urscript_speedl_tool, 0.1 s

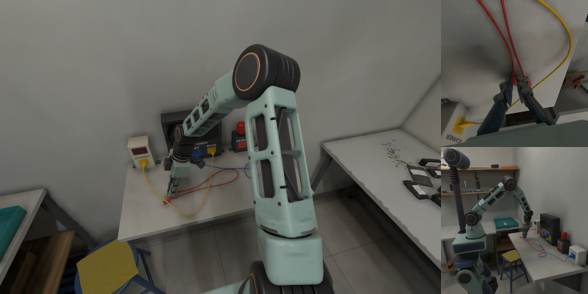R -201 652 451, -32 94 -13, 36 -1 -93, 12. Base. Camera 681, 0 67 74, 100 0 0

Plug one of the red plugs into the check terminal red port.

speedl(in_tool([-0.026, -0.009, -0.083, 0.05, 0.00, 0.12]), a=5)
rq_move(255)
set_base([0.000, 0.000, 0.00])
